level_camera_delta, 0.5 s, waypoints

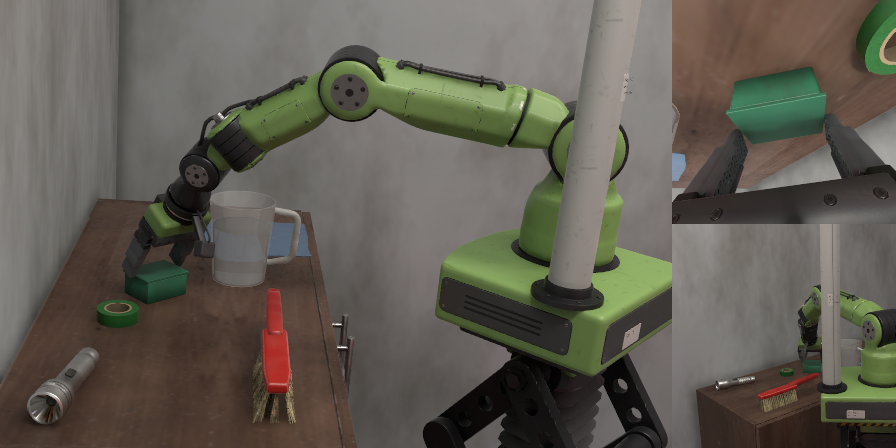R -245 547 1444, -39 85 36, -69 0 -73, 82. Camera 602, 3 30 95, 100 -9 0

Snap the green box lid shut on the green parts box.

R501512500499500499490
